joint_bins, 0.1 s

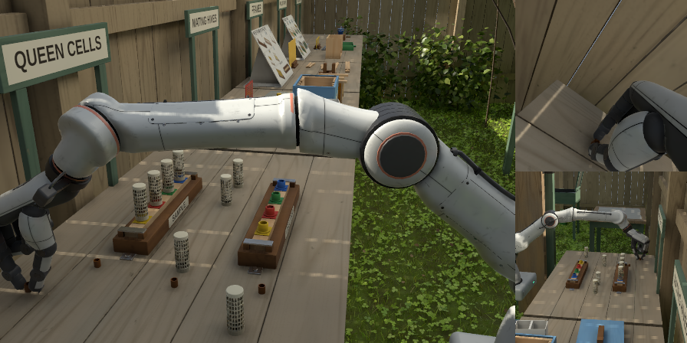R joints -10 44 49 -23 56 -3, 880 151 31, 5 0 -100, 100 3 5, 0, tips 21 51 176, 23 79 178, 9 63 90, -14 59 81, -31 59 73. Torso joints 301. Camera 365 719 471, 21 -91 -36, -97 -23 0

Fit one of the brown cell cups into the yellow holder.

130 118 139 130 127 126 0 128 128 128 128 128 128 128 128 128 128 129 127 128 128 128 128
